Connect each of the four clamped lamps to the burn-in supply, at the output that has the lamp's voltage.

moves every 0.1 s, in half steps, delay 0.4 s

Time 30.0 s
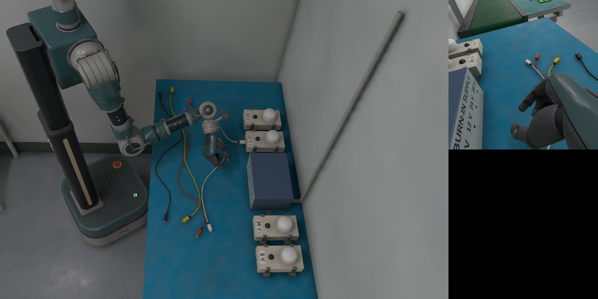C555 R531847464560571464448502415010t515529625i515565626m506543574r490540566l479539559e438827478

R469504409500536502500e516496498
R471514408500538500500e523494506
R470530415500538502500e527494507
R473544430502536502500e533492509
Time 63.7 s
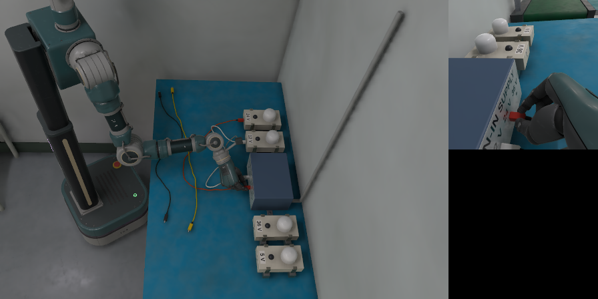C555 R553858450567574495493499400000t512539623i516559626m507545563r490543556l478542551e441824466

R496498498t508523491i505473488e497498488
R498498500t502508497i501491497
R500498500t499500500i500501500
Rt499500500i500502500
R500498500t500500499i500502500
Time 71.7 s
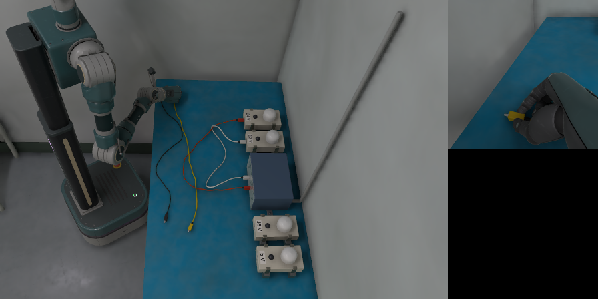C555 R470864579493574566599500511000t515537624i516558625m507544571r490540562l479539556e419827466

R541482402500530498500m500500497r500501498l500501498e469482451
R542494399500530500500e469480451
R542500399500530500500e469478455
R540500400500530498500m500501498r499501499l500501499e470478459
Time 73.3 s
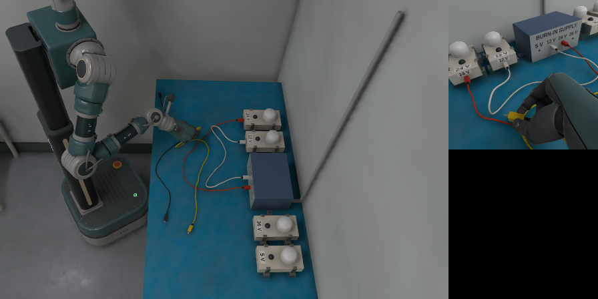C555 R503849505546573550574499433000t515537624i516558625m507545563r490543556l478542551e400815443

R545498401500530500500e518504496
R545498401500530500500e522504498
R545498403500530498500e528504499
R545500403500532498500e532506501
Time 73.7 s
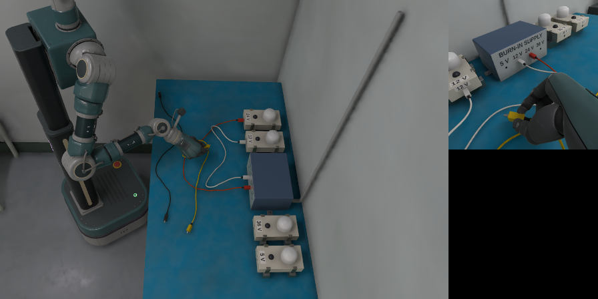C555 R513849483557573539557500418000t515537624i516558625m507545563r490543556l478542551e401814441

R545500403500532500500e538506502
R547500405500530500500e545508504
R558512416500530500500e559514512
R568524431500530500500e575520525
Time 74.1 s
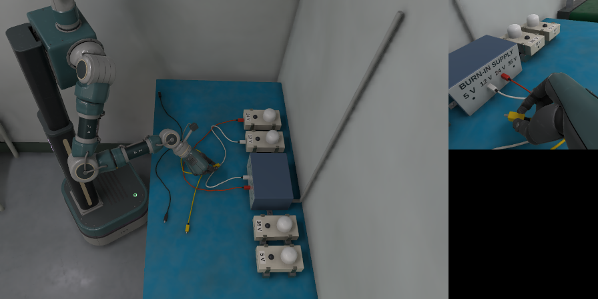C555 R523849461564572526538500408000t515537624i516558625m507545563r490543556l478542551e407815440

R571536461500532500500e585526544
R561540490500530500500e582524556
R541528504500518500500
R517512504500508500500
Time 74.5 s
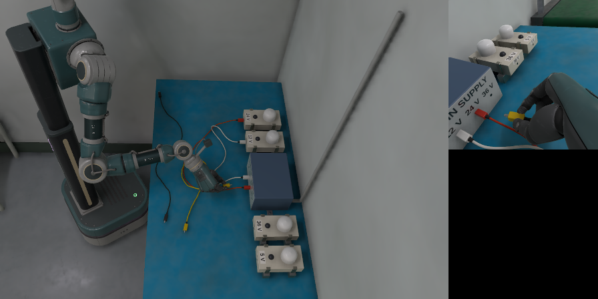C555 R535851441568572512517500401000t515537624i516558625m507545563r490543556l478542551e419818443

R502502502
hold
hold
R504496500498500502500
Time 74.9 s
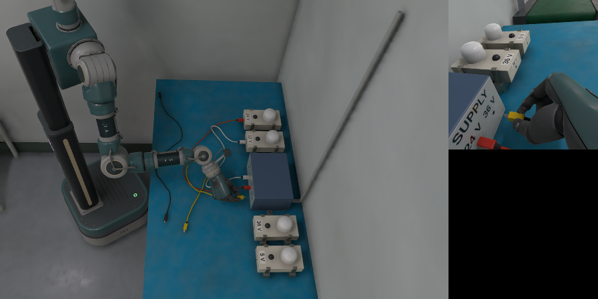C555 R546858437569572501500501400000t515537624i516558625m507545563r490543556l478542551e430821451

R512494499499500506500
R516494500
R516496500500500504500
R510498501500500504500
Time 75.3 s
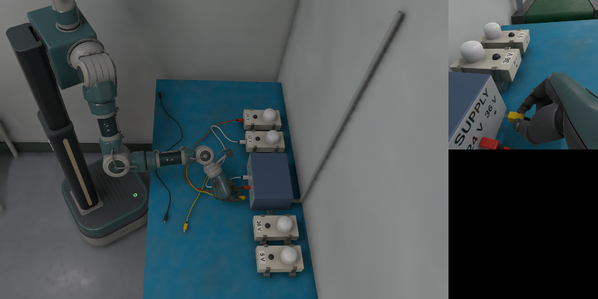C555 R546858437569572500499501400000t515537624i516558625m507545563r490543556l478542551e431821451

R508498501
R506498501
R508498501
R508498503
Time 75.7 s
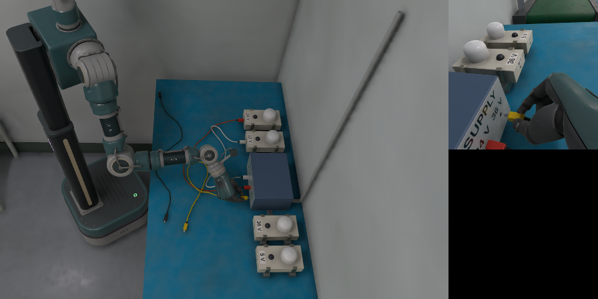C555 R550858437566575500499500400000t515537624i516558625m507545563r490543556l478542551e436820452

R513498507
R515498509
R517498510
R517500510
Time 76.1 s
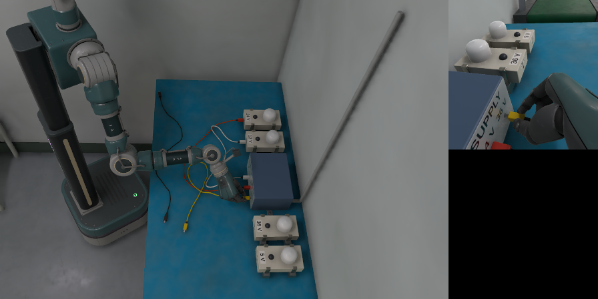C555 R551858437566575500499500400000t514537624i516558625m507545563r490543556l478542551e438820452

R517500510
R515500513t507531485
R515500515
hold
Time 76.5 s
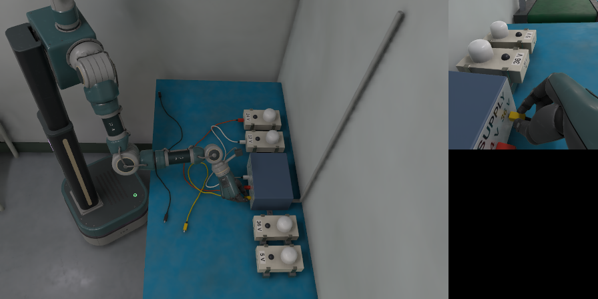C555 R553858438566575499499500400000t514538624i516558625m507545563r490543556l478542551e440820454

hold
Rt509528486
hold
R511500511
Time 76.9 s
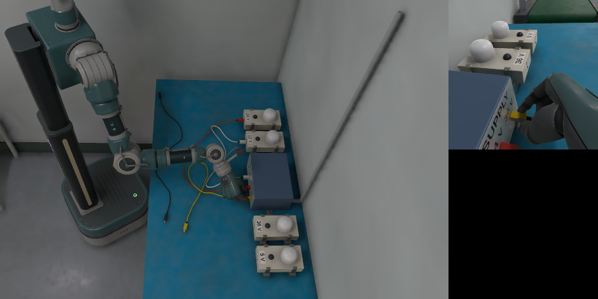C555 R554858438565576499498500400000t512540623i515560626m507545563r490543556l478542551e441820454

R506500503t507529486
R500500496
R497500494
R498500498t505523490i505474489
Rt501509497i501491497
R502500502t499500500i500501500e505496493
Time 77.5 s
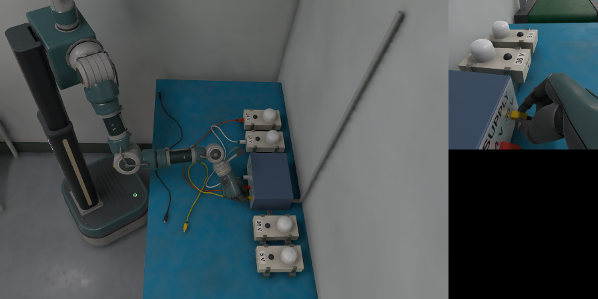C555 R554858438566575499499500400000t512540623i516560626m507545563r490543556l478542551e440820454

Rt500499500i500502500
Ri500502500
Rt501499499i500502500
Rt501494500i500505500m500500502r500499501l500499501
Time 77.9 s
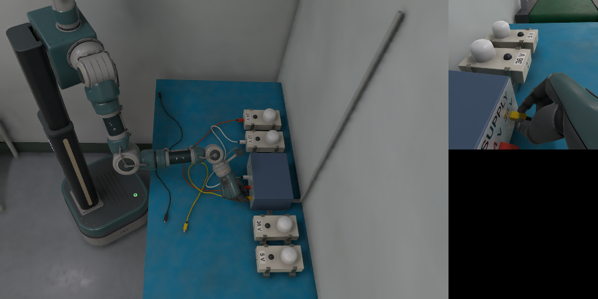C555 R554858438566575500499500400000t512538624i515561626m507545563r490543556l478542551e440820453

Rt502492500i499503500r500499502
Rt503493501i500501500m499499507r500498506l501498505
R496496500t502497501m499499504r500499504l501499503
Rm500499506r500499506l501499506
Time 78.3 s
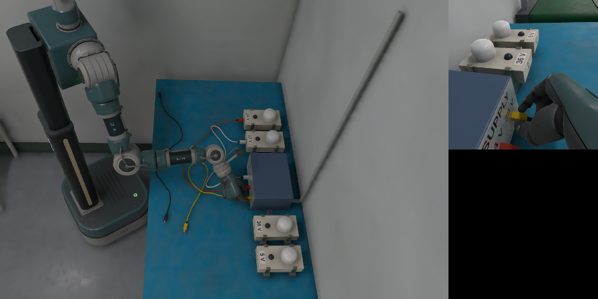C555 R554858437566575500499500400005t512535623i515564626m507545563r490543556l478542551e440820453

Rm500500505r500499505
R496498500m500500505l500499504
hold
Rr500500501
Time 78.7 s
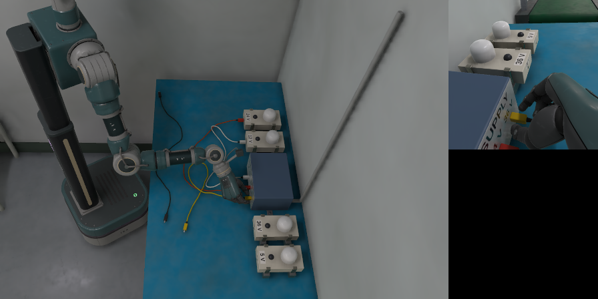C555 R554858437566575500499500400011t515528625i515566626m506543569r490541562l479540556e440820452

R492488501
R482470500
R472460499500510500500
R466462497500524500500
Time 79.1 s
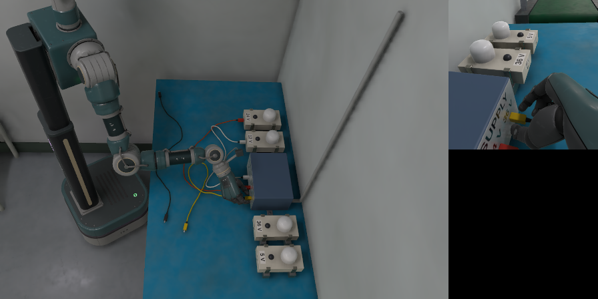C555 R554857437566575500499500400011t515528625i516566626m506543574r490540566l478539560e439820452

R462470498500536500500
R459476494500540500500e509510529
R457484492500540500500
R457492490500540500500
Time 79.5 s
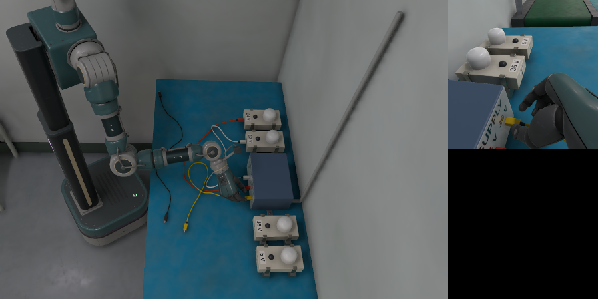C555 R549851437566575495491500400011t515528625i516566626m506543574r490540566l478539560e437821453

R457496488500540500500
R456498486498540500500
R456498486498540500500
R456500486500538500500
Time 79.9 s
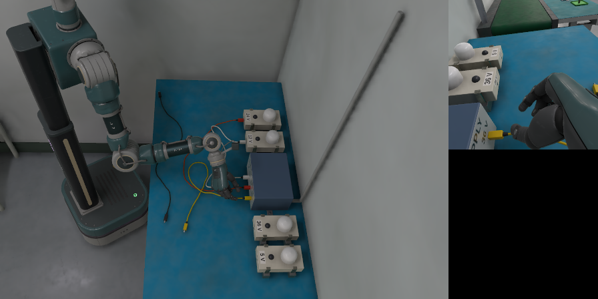C555 R540847434562575476463500407011t515528625i516565626m506543574r490540566l478539560e438823460

R456500486500538500500
R456500486500540500500e515506547
R456500486500540500500e518508565
R457500488500540500500e519504554
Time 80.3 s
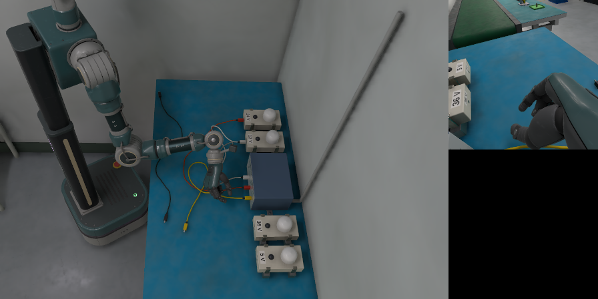C555 R531847431552575459439500421011t515528625i516565626m506543574r490540566l478539560e440825466

R456500486500540500500
R456500484500540500500
R456504484500540500500e522494520
R458508486500540500500e528492537
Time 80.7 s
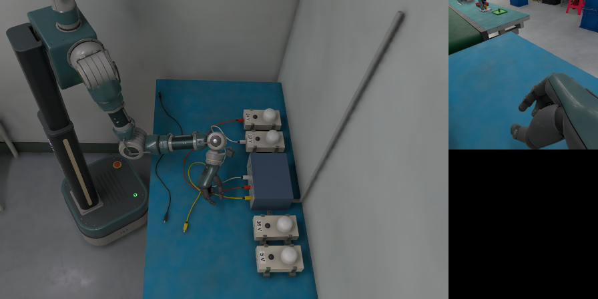C555 R522847427539575446419500442011t515528625i516565626m506543574r490540566l478539560e443826477

R460512486500538500500e533490549
R461516488500538500500e539486548
R463520488500540500500e542482542
R465524487500540500500e547478534
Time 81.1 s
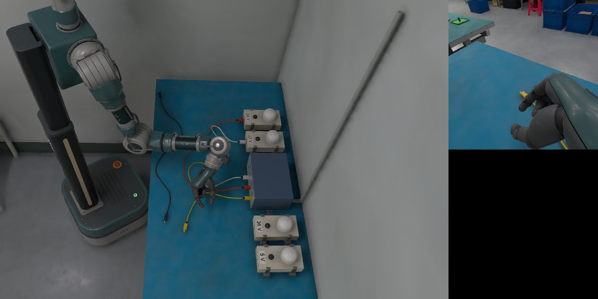C555 R512848424522575437405500468011t515528625i516565626m506543574r490540566l478539560e448825482

R465526487498540500500e551474527
R467528489500540500500e552470519
R473524493500532500500e545474510
R483516496500518500500e528482503
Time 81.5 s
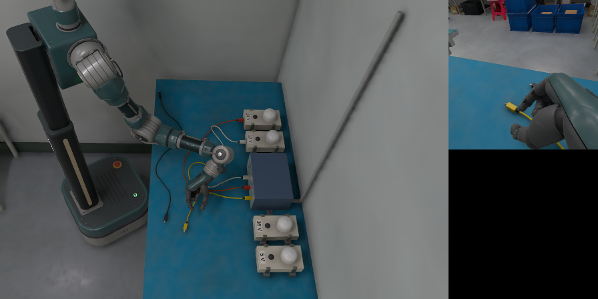C555 R504852421503575433400500496011t515528625i516565626m506543574r490540566l478539560e456821492

R490508499e514490501
R494502499500502500500e506496499
hold
R498498500
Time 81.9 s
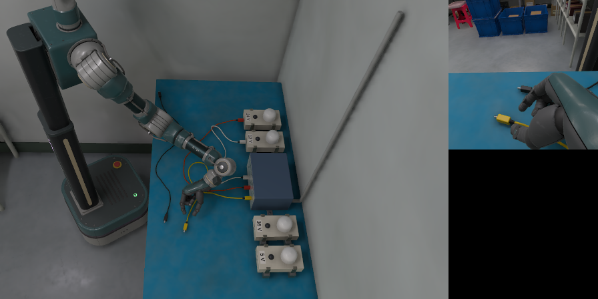C555 R498858419488574434402500518011t515528625i516565626m506543574r490540566l478539560e464817495

hold
hold
hold
R500498502
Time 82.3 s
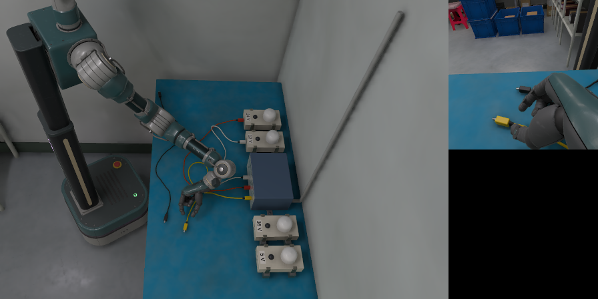C555 R498858419487574434402500519011t515528625i516565626m506543574r490540566l478539560e465816495

hold
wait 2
R493508489e508494495
R490518475e513492493
R489526469e510494483
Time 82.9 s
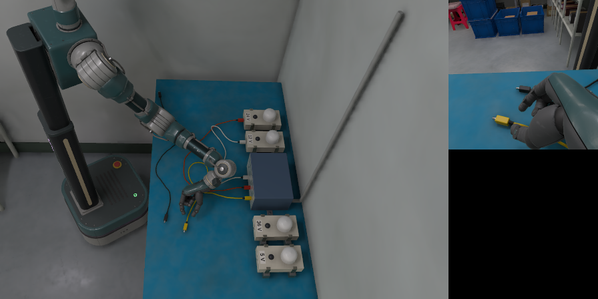C555 R498858419487574434402500519011t515528625i516565626m506543574r490540566l478539560e465816495

R491528469500498500500
R492524475
R492520485
R495514494
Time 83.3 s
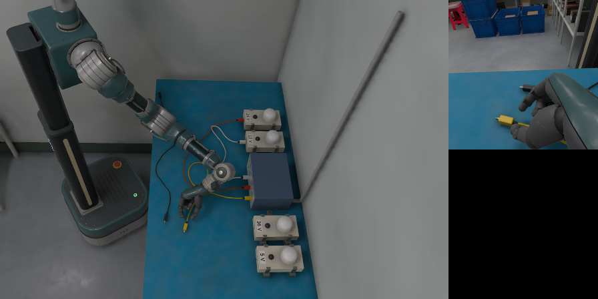C555 R497861415488574434402500519011t515528625i516565626m506543574r490540566l478539560e467815494

R498508500
R498504502
hold
hold
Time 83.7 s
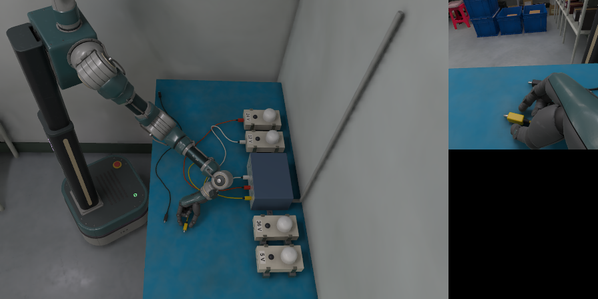C555 R496866411488574434402500518011t515529625i516565626m506543574r490540566l478539560e466816490

R498500500i499499499
R498496500t499503500i499496500
Rt499506500i500495500
Ri501495500
Rt500506500i501494500
Rt500505500i501495500
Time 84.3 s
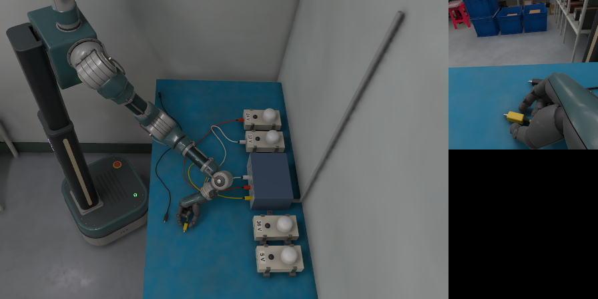C555 R496866411488574434402500518010t516529625i515565625m506543574r490540566l478539560e466816490

Rt500506498i500495498
Rt502518493i503483493m500500498r500500498l501501498
Rt503529486i505472486m500500497r500500497
R498496500t504532484i506469484m500500497r500500497l501500497
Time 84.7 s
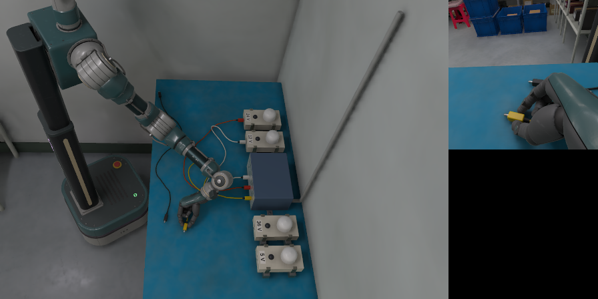C555 R496866411488574434402500518002t515534625i516559626m506543574r490540566l478539560e466816490

R496484500500494498500i506468483m500500497r500500497l501500497
R496470500500486498500m500500497r500500497
R494458501498474500500m500500497r500500497l500500498
R498454498498466500500t506531485m500500497r500500497l500500498
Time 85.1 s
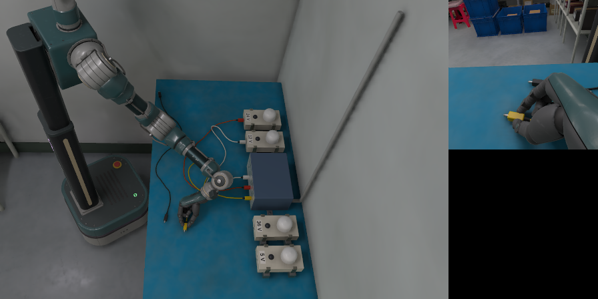C555 R496866411488574434402500518000t515537624i517558625m506544572r490540564l479539558e466816490

R504454500498462498500
R514456497498462498500m500500497r500501497l500501498
R524462496498462500500
R532472495498462500500m500500497l500501498
